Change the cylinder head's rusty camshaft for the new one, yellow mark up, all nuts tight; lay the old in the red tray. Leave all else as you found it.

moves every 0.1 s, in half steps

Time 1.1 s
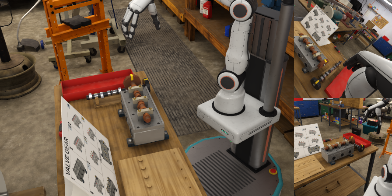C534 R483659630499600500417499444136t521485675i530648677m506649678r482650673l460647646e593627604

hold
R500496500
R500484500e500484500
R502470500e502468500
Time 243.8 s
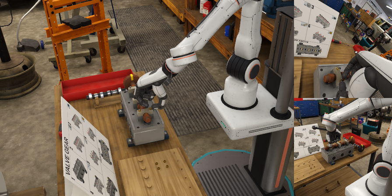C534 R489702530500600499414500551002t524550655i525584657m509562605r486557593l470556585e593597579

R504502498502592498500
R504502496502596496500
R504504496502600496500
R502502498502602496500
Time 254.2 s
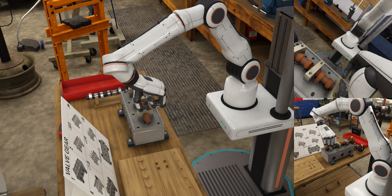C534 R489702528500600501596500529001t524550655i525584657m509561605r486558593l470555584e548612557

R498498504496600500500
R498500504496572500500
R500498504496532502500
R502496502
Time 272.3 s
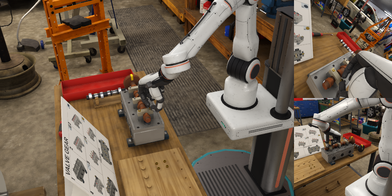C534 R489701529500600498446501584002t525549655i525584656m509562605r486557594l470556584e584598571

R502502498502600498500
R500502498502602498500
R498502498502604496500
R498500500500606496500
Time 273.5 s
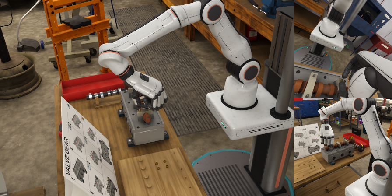C534 R488702528500600500598500483002t525549655i525584656m509562605r486557594l470556584e548611562

R500496502496526500500
hold
R502498502
hold
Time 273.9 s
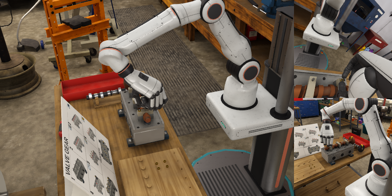C534 R488702528500600499597500477002t525549655i525584656m509562605r486557594l470556584e548610563

hold
R502498502500498500500t500505500i501496500
R502498502500494500500i501495500
R502498500500488500500
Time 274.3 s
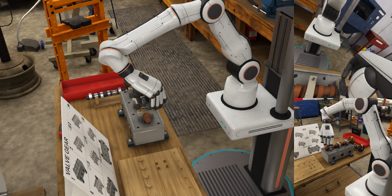C534 R488702528500600499598500481000t525553655i526580657m509562605r486557594l470556584e548610563

R502498500500480500500t500499500i500495500
R504500500500470500500i500495500
R504500502500454500500t500502498i500497498r500500499
R502498502500430500500t500504498m500500497r500501497l501500498
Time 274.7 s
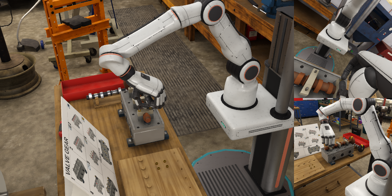C534 R489701528500600498599500510000t525553654i526578656m509562605r486557593l470556584e548611560

R502500502502410500500t500505498i501497498m500500496r500500496l501501497
R504500502502400502500m500500495r500500496l501501496
R504500504502396502500t501505499i501495499m500500496r500501496
R502500504504396500500t501505498i501495498m500500496r500501496l500500497
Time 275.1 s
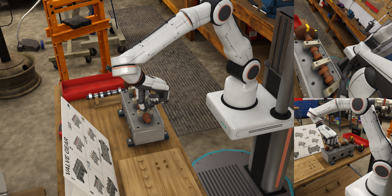C534 R489701528500600497565502576000t524554655i526578656m509562599r486558588l470557580e554610555

R502500504504396500500t501506498i501494498m500500496
R502502504502398500500t501506497i501494497r500501497l500501497
R500502504502396502500t501507497i501493497m500500497r499501497
R500502502502396502500
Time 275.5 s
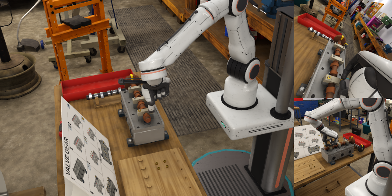C534 R490701529501600499492501600000t524554654i526579656m509562595r486559585l469558577e568603558

R500500502502398502500t501508496i501492496m500501497r499501497l500500498
R500500502500402500500
R498500502500404500500t502509496i502491496m500501497r500501497l501501498
R498500502500408502500t502510495i502490495r500502498l501501498
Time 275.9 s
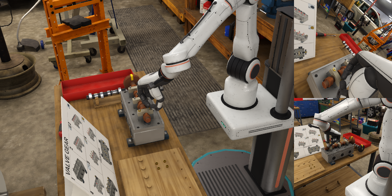C534 R489701530502600501427501568000t524554655i527579656m509563592r485559582l469558574e585597572

R498500502498412502500
R498500500498416502500m500500498r500501498
R496498500498420502500
R498500500498430502500l500501499
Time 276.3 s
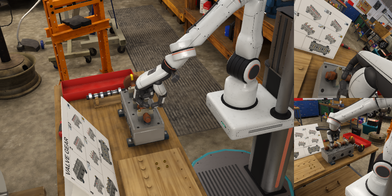C534 R488701530502600501401501512000t524554655i526579656m510564590r486561580l469559573e599597583

R498500500498442502500
R500500500498452502500
R500500500498458502500
R502500500498470502500
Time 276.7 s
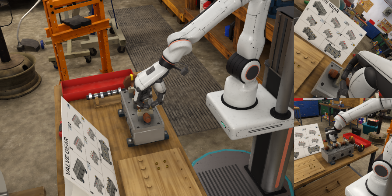C534 R488701530500600501403500476000t524554655i526579656m510564590r486561580l469560573e604598584

hold
hold
hold
R500500498500486498500t503509495i502491496r500501499
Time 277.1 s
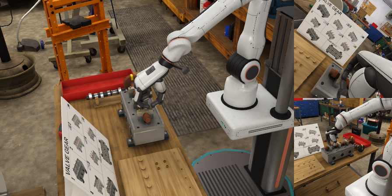C534 R488701530500600500404500471000t524554655i526579657m510564590r486561580l469560572e605598584

R500500498500472498500t502508496i501493497
R500500498500466500500
R500500498500466500500t502507496i501494497
R500500498500466500500
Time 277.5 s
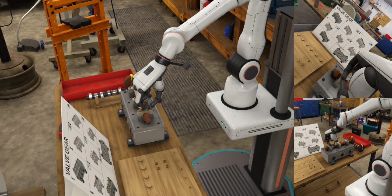C534 R488701530500600501413500451000t524554655i526578657m510563590r486561579l469560572e603597583

R500500498498464500500
R500500498498460500500
R500500498500454500500t503507497
R502498498500450498500
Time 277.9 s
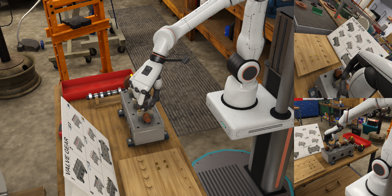C534 R487701529499600501436500423000t524553655i526578657m510563590r486561579l469560572e599597580

R502500498498444498500
R502500498498436498500
R502500500500430498500
R502500500500422498500
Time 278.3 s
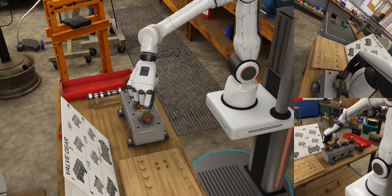C534 R487701529498600500481500402000t524553655i526578657m510563590r486561579l469560572e586597578

R502502498500416498500
R502502498500414498500
R502500500502424496500i500495498
R502498500502444496500
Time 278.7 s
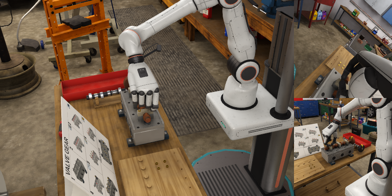C534 R487701528498600499539500408000t525553655i526578657m510563589r486561579l469560572e568601575

R504498500502466496500
R504496502
R504492502
R502492502502500500500t501506497i501497498m500501499
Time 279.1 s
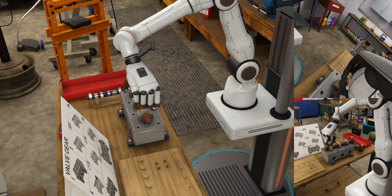C534 R488699528499600499548499412000t526554655i526578657m510563589r486561579l469560572e563602573

R502494502t501507496i501496497
Rt500505497i500497498
Rt500503499i500498499m500499502r500499501l501499501
Rt500502499m500499504r500499503l501498502
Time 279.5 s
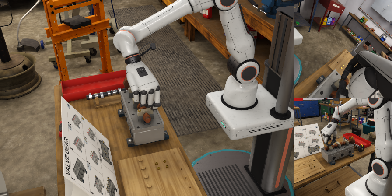C534 R488699528499600499548500412000t525555654i526579657m510564590r486561580l469559573e563602573

Rm500499505r500499503l501498503
R502492500m500499504r500499503l501499503
R504476494500504500500m500499503r500499503l501499503
R510468476500518500500m500499503
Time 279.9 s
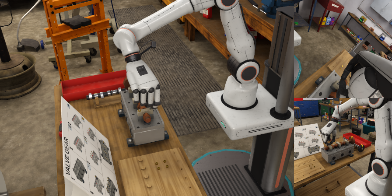C534 R488696527499600499546500411000t525554654i526579657m510562594r486559584l470557577e564602573

R520476444500538500500
R528490420500552500500
R530498408500560502500r500500501
R530508408498562502500l500500501
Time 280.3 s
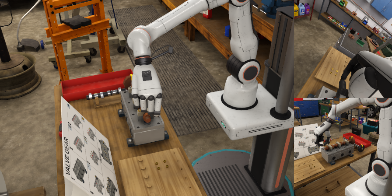C534 R493695509501600502507502400000t525555654i526579657m510562596r486559585l470557577e576599573

R528524418496560504500t499501500m499500501
R526540432496558504500m499500502r500499501
R522554442496556504500i500498499l501500501
R518560450496552506500r500499501
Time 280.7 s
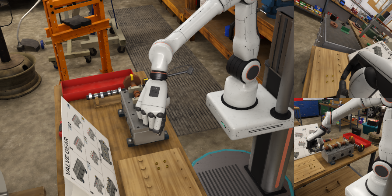C534 R498705494502600502465502406000t525554655i526579657m509561597r486558587l470557578e584597574

R516556458498546506500l501500501
R516548462498540504500m500500501r499500501
R512540468498534504500
R510536474498530504500
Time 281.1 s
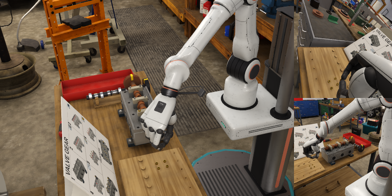C534 R500716486501600502440502420000t524554655i526579657m509561598r486558588l470557579e584598572

R510530478498524504500
R510524480498520504500
R508522484498518502500
R506522486498516502500
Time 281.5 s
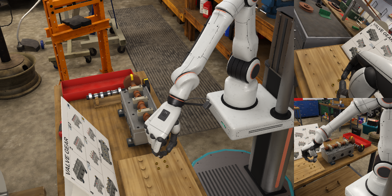C534 R502721482500600501428501431000t524554655i526579657m509561598r486558588l470557579e582598569

R506520486500514502500m500501501r500500501l500500501
R506518486500514500500
R506520488500516500500
R506522488500516502500m500500501
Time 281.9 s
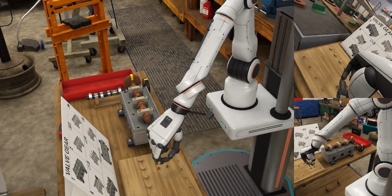C534 R503726479500600501420501440000t524554655i526579657m509562599r486558588l469557580e580599565

R506528486498516502500
R504536486498514500500
R502536490500510500500
R500530498500506502500
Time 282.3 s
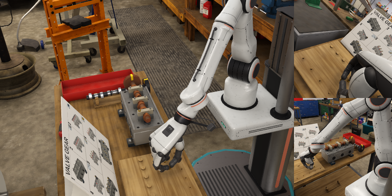C534 R504734476500600501415501447000t524554655i526579657m509561599r486558588l469557580e577601559

R502524502
R502516502
R500508502
hold
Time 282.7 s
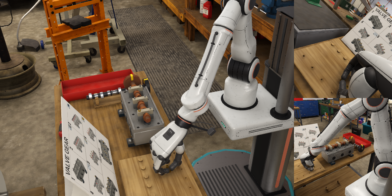C534 R504737476500600501415500447000t524554655i526578657m509561599r486558588l469557580e575602556

hold
R502496502
R502492502t500501500i500499500
R500484502t500499500i500501500
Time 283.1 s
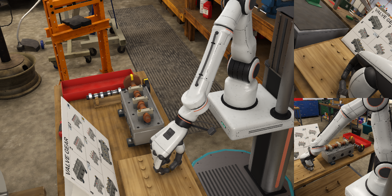C534 R504737476499600501415500447000t524554655i526579657m509561599r486558588l469557580e576601556

R498476504500502500500t500498500
R496466510500512500500t500497500i500502500
R494456516500526500500t500496500i499504500m500500503r500499502l500499502
R488444528500546500500r500500503l500500502
